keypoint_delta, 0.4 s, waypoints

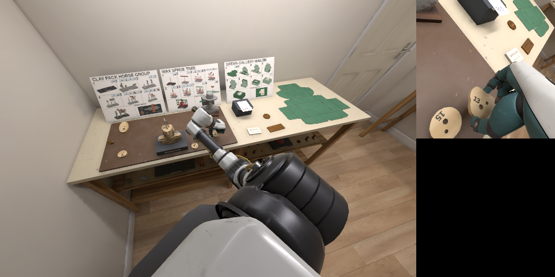R 47 628 566, 0 100 0, 82 -1 58, 27, tips 15 17 124, 15 75 125, 6 43 68, -9 40 60, -21 39 54. Base. Head -45 50. Camera 694, 0 77 64, 100 0 0

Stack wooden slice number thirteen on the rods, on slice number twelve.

R425464505519500501480500499t500512499i501489498m500500497r499501497l500500499 B500500500 E500500
